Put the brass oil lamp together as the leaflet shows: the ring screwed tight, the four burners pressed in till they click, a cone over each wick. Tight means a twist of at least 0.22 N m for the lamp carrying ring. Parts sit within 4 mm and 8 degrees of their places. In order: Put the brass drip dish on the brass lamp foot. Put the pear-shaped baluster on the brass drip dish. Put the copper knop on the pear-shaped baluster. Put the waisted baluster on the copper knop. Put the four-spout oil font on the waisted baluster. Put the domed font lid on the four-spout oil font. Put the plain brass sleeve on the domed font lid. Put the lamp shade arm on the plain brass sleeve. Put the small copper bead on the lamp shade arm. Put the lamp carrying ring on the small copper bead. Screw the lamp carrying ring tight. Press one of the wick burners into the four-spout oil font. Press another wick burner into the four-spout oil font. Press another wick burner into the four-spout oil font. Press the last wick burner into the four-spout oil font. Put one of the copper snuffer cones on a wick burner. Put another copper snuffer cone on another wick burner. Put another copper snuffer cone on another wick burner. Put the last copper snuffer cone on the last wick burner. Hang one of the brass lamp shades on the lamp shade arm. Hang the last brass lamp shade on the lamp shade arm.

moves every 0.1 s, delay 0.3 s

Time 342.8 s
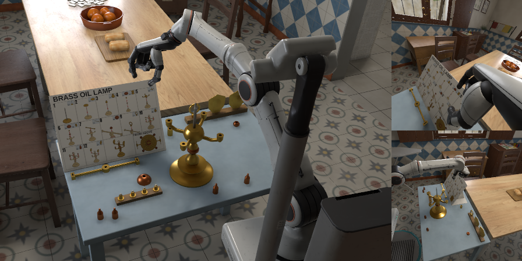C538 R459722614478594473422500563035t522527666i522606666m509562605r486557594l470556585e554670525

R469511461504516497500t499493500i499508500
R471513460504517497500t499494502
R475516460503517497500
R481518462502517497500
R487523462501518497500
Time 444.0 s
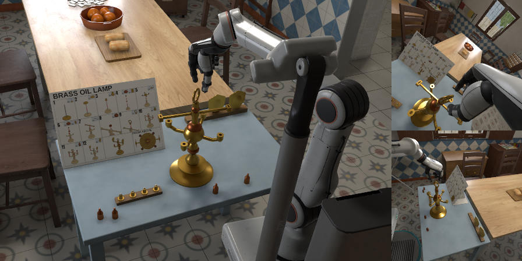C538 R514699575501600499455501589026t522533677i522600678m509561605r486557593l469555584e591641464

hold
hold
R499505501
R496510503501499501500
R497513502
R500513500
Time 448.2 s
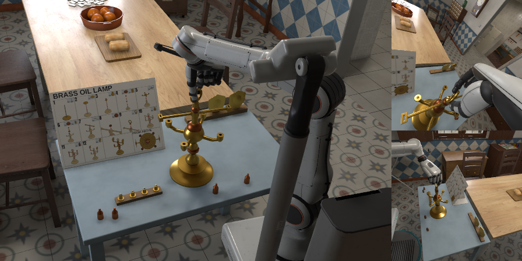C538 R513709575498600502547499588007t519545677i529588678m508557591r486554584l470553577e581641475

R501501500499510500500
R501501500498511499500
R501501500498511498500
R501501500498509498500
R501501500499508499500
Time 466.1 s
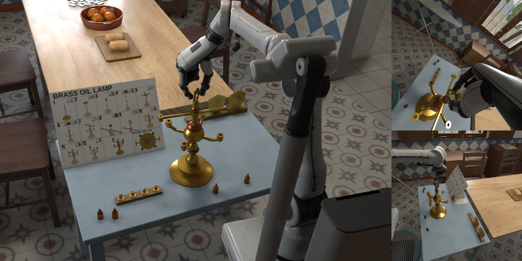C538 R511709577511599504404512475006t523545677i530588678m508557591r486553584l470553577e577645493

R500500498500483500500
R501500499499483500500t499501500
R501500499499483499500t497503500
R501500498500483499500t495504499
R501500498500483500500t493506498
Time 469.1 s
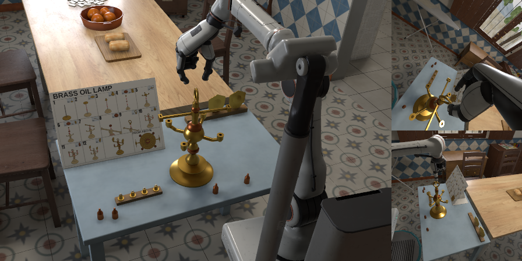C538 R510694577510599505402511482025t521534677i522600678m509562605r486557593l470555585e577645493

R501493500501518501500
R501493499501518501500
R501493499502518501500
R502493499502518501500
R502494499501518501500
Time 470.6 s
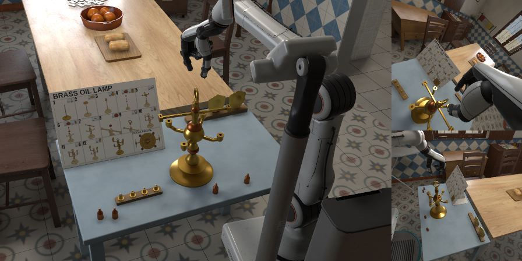C538 R511686576507600497436507576026t521534677i522600678m509562605r486557594l470555585e586641472

R502499499501506500500
hold
R501499500500500499500
R501500500
hold
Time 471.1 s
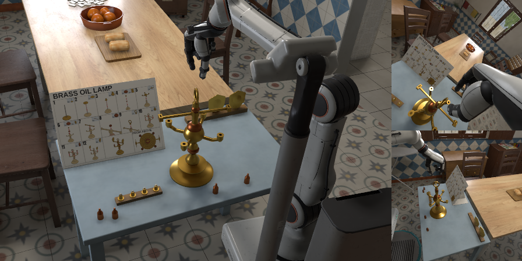C538 R512686576505600497452505588026t521534677i522600678m509562605r486557594l470555585e587641470

hold
R502499499500504501500
R503499499500509501500
R503499499500513501500
R503500499501516501500
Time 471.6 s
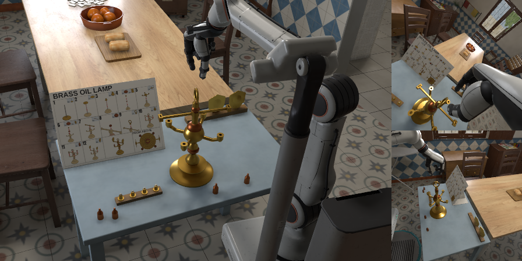C538 R512686576506600496453506588026t521534677i522600678m509562605r486557594l470555585e587641470

R503501498501518501500
R503501498500518500500
R502501499500518500500
R501501499501519500500
R502501499501519500500
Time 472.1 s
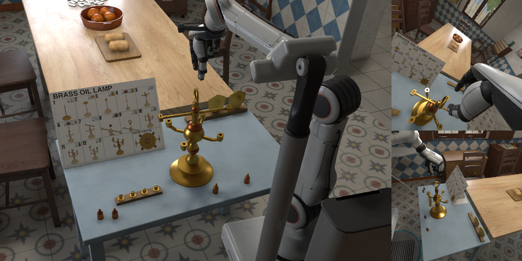C538 R513686576502600496480504598026t521534677i522600678m509562605r486557594l470555585e588641469

R502501499500519499500
R502502499500518499500
R501503499500518499500
R501503499500519499500
R501503499500519499500
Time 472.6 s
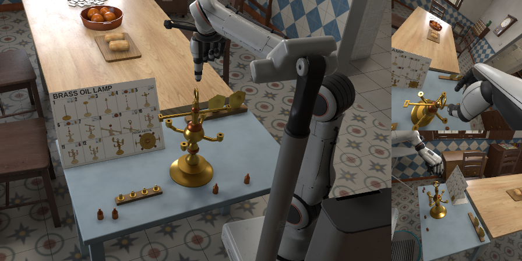C538 R513687575499600497516503599026t521534677i522600678m509562605r486557594l470555585e585641471

R501503499500518499500
R501503499500518499500
R501504499500519499500
R500504499500519499500
R500504499500518499500
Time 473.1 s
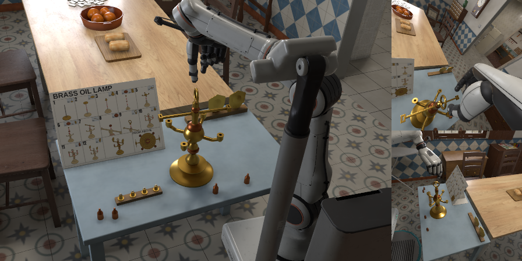C538 R513689575498600499550502586026t521534677i522600678m509562605r486557594l470555585e579642476

R500504500499518499500
R501505500499519499500
R501507500499518498500
R501514499499514498500
R501522499499510499500
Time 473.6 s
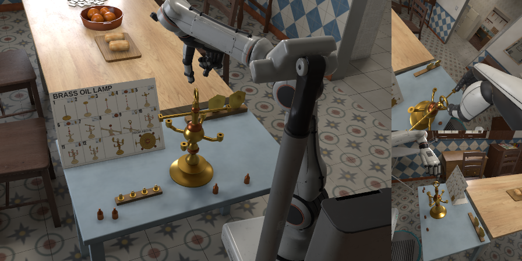C538 R513691575498600501578501563026t521534677i522600678m509562605r486557594l470555585e570644483

R502522499499505500500
R502516499
R502507499500500500500
hold
hold
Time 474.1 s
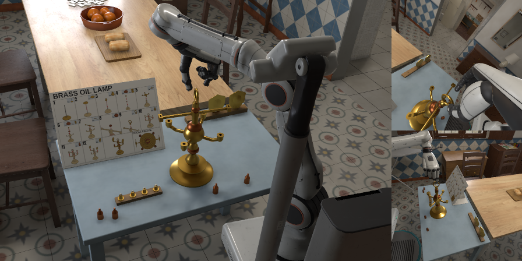C538 R513700575500600500589500546026t521534677i522600678m509562605r486557594l470555585e564646488

R501499500
hold
hold
hold
R501505499
R501511499
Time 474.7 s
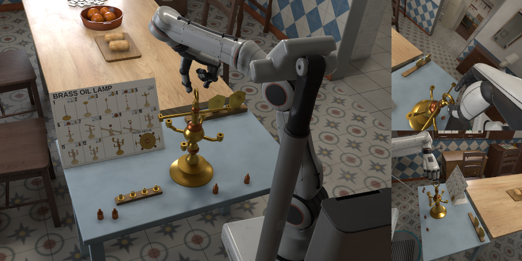C538 R513701575500600500589500546026t521534677i522600678m509562605r486557594l470555585e564646488

R501513499
R501513499
R501511499
R502508499
R502503499
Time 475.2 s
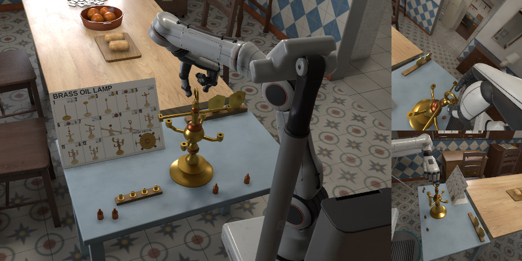C538 R513706575500600500589500546026t521534677i522600678m509562605r486557594l470555585e564646488

hold
hold
Rt501511500i504492500m499499493r500499494l501500495
hold
Ri504492500m499499493r500498495l501499495
Ri503495500m500498494r500498495l501499496
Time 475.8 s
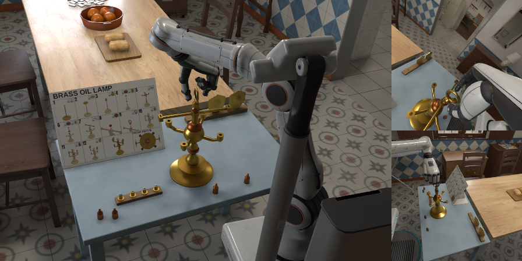C538 R513709575500600500589500546026t521534677i522600678m509562605r486557594l470555585e565646488

Ri503496500m500497495r500498495
Rm500497495
Ri501499500
Ri501500500
hold
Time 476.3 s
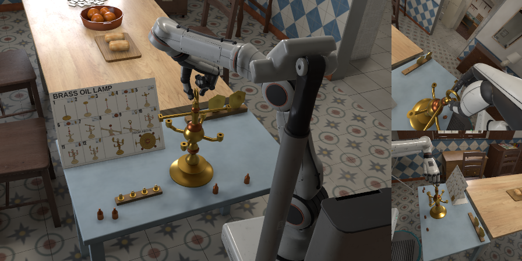C538 R513709575500600500589500546008t522545677i528589678m508559594r486554585l470554577e565646488

hold
R501499500500496500500
R502500500500489500500
R502499499500484501500
R502498499500482501500
R502498500500482501500
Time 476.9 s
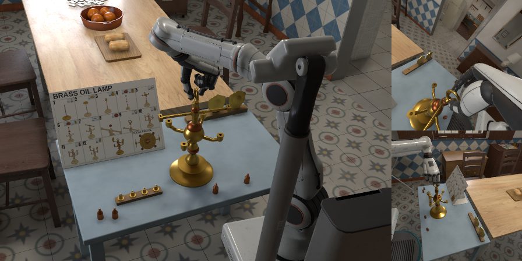C538 R512709575500600500587500549006t522545677i530588678m508557591r486554584l470554577e565646488

R502499500500482500500
R502499500500482500500
R502499500500482501500
R502498500500482501500
R502498500500482500500
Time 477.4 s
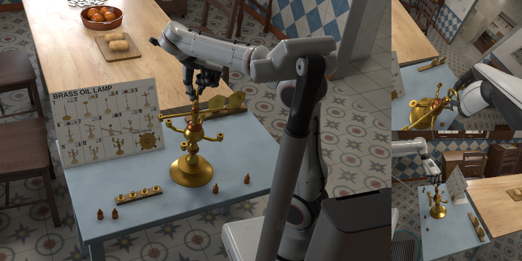C538 R513709575501600499567500574006t522545677i530588678m508557591r486554584l470554577e573643481

R501499500500482500500
R501499500500482501500t496503499i500497499
R501499500500482501500t495504499i501496499
R501499500501482501500t494504498i501495498
R501498500501481501500t493505498i501495498
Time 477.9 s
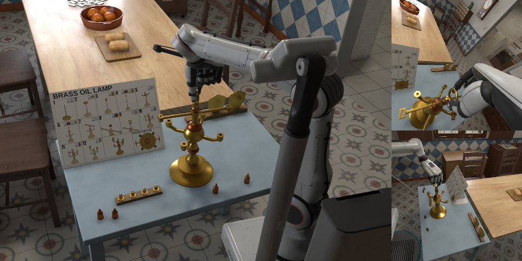C538 R513709575502600498538501592008t525544677i529589678m508557591r486554584l470554577e581641475

R501498500500482501500
R501498500500482500500
R501498500500482501500
R501498500500482501500t497499500i499502501
R502498501500482501500t498498501i499501501
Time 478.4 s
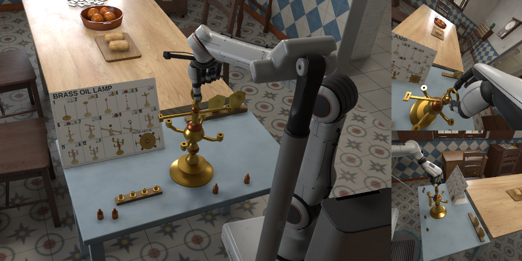C538 R513709576503600498505501600005t521546676i530587677m508557591r486554584l470554577e587641470

R501498501500482501500i498500501
R501498501500482500500t497499501i499500501
R502499500500482500500t497500501i500500501
R502499500500482501500t497502500i502501500
R502499501500482501500
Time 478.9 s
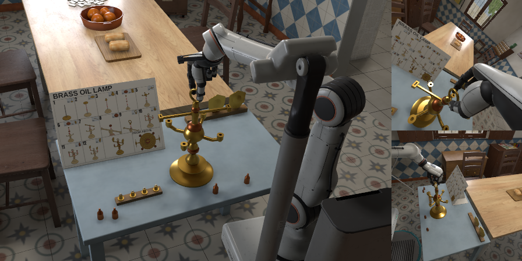C538 R513709576504600499470502595007t521544677i529588678m508557591r486554584l470554577e590641466

R501500501500482500500
R501499501500482500500
R501499501500482500500
R500500500500482500500
R500500500499482500500t498502497i499499499
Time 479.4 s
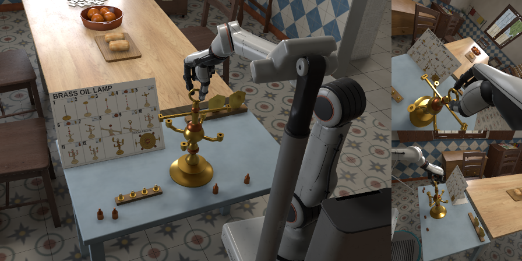C538 R513709576505600501440502580007t521544678i530588678m508557591r486554584l470554577e590641466

R501499501499482501500t499503496
R501499501499482501500t499504496i499498499
R500499500500482500500t499505497i500499500
R500499500500482500500t499505500i501500501
R500499500499486500500t499505502
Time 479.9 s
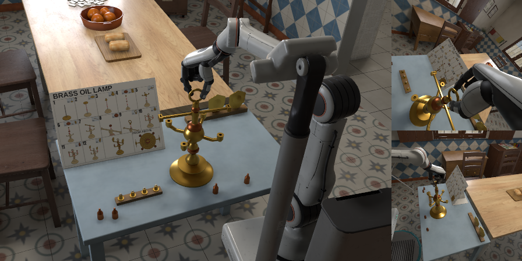C538 R513709576505600503416503555007t520544676i529588678m508557591r486554584l470554577e587641469

Rt499504502
hold
Rt499503501
hold
R501499500500501500500t500492499i493504500m501503513r500503509l500501505
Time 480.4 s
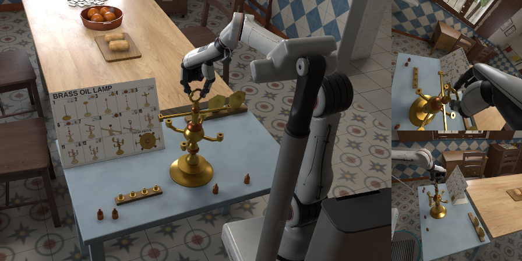C538 R512709577504600504405503531004t521547677i530587678m508557591r486554584l470554577e585641475

R501499500500505500500t501486498i493509500
R501499499500510501500t501485498r500503507
R501498499500514501500t500494500i498504500m500503504r500501502l501500503
R502494499500516500500t500500501i498501500m500502502r500500501
R501489499500517500500l500500502
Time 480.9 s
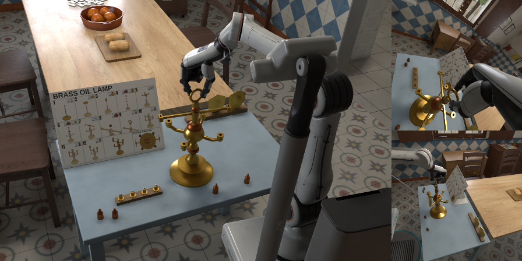C538 R512709577504600504406503535013t521541676i524592678m509559601r486556591l470555581e585641474

R502482499501516500500t500502500l500501501
R505473500501514499500
R514471503500507498500
R527476507498496497500
R539488506497489497500
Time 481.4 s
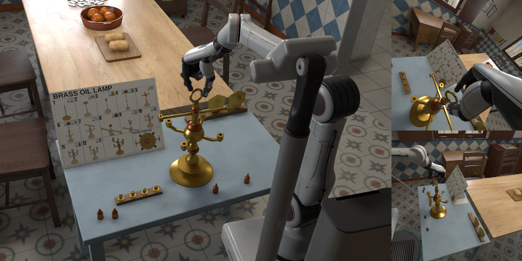C538 R513705577505600502420502561022t522536677i522596678m509562605r486557593l470555584e588641469

R545503500497487497500
R545518495497486497500
R541530494497484497500
R531538496496483497500
R521544498495483498500
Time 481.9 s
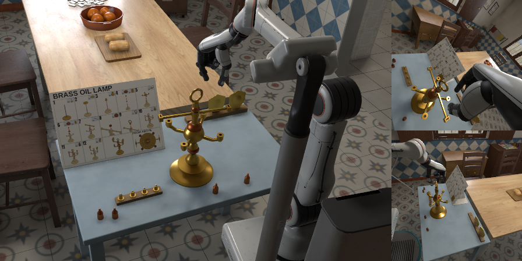C538 R528696578509600500417507556021t522537676i522596678m509562605r486557593l470556584e588641467

R513546499495485498500
R507542500497491498500
R503532500499496499500
R502521499
R501511499
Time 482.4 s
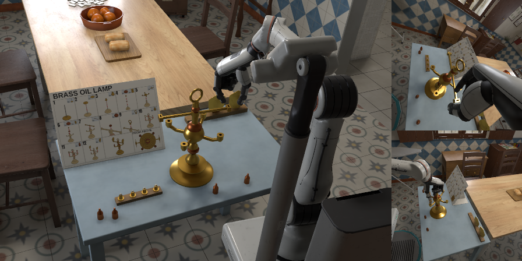C538 R543717575512599497405513528021t522537676i522596678m509562605r486557593l470556584e587641472

hold
hold
R501499499
hold
hold
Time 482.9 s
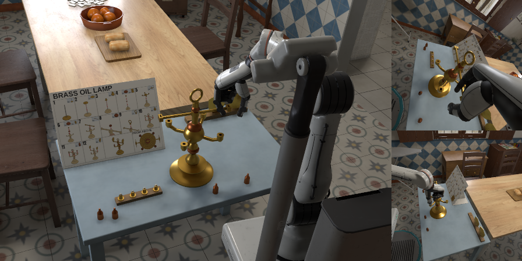C538 R544728575513599496404514524021t522537676i522596678m509562605r486557593l470556584e587641475

R500499501
R500499502
R500499502
R499499503
R499499503
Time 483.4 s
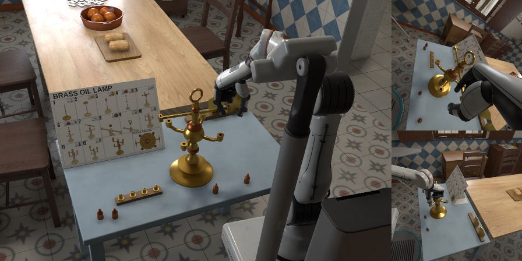C538 R544727576513599496404514525021t522537676i522596678m509562605r486557593l470556584e587641475

R500499503
R500499502
R500500502
R499500502
R499499503
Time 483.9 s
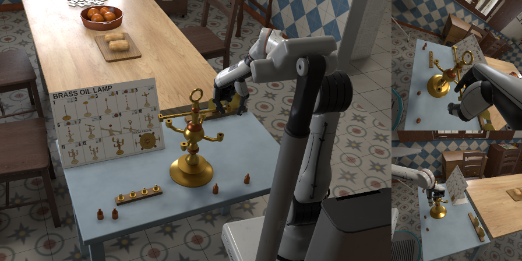C538 R543727577513599496404514525021t522537676i522596678m509562605r486557593l470556584e586641477

R500499503
R500499503
Ri499501499
hold
hold
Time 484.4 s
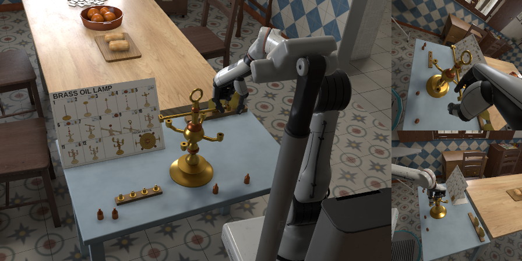C538 R543727579513599496404514524021t522537676i522596678m509562605r486557593l470556584e586642479

hold
Ri499502501
hold
Ri499503501
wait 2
R500500501i499502500
R499500502i498502500
hold
Ri499503500
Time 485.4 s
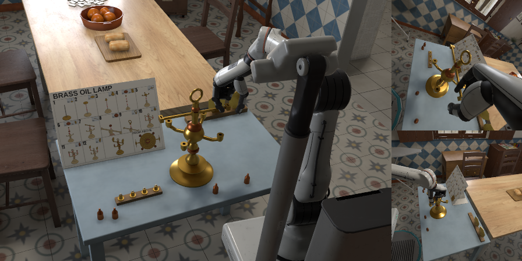C538 R543727579513599496404514524021t522537676i522596678m509562605r486557593l470556584e586642479

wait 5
R500500499
Ri500501501m499500500
hold
hold
hold
R500500501
hold
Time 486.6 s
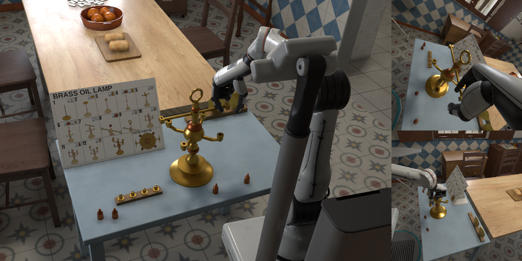C538 R542727580513599496404514525021t522537676i521597679m508562605r486557593l470556584e586642479

R501499501i500500499m499500500
R501499501
hold
Rm499500500
hold
Ri500501501m499500500
